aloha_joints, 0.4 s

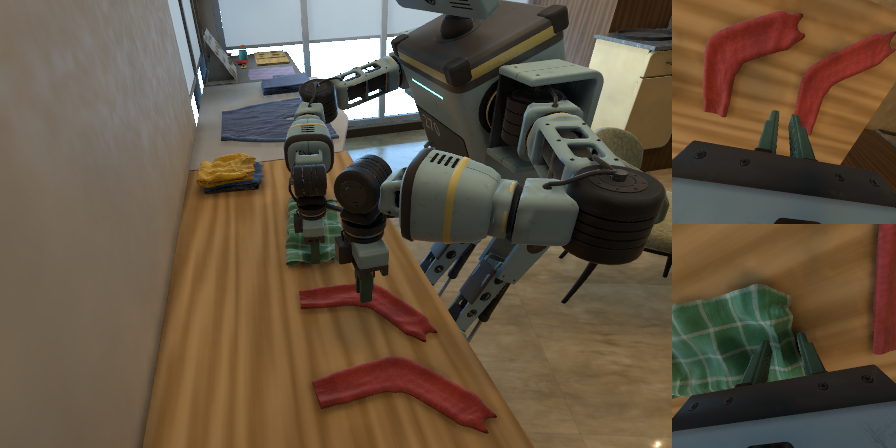R joints 104 -6 -104 72 84 -78 88, 459 84 822, 0 -6 -100, 15 99 -6, 37. L joints 112 74 -91 116 -92 88 -139, 424 386 952, 0 1 -100, 0 100 1, 16. Torso joints 438. Base. Camera 579 905 1445, -18 -82 -55, -97 23 -4
[1.950, 1.297, -1.585, 2.017, -1.600, 1.543, -2.422, 0.14, 1.809, -0.099, -1.815, 1.258, 1.475, -1.362, 1.543, 0.33, 0.438, 0.000, 0.000, 0.000]

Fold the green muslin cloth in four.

[1.950, 1.297, -1.585, 2.017, -1.600, 1.543, -2.423, 0.14, 1.800, -0.101, -1.819, 1.250, 1.467, -1.354, 1.539, 0.33, 0.438, 0.000, 0.000, 0.000]
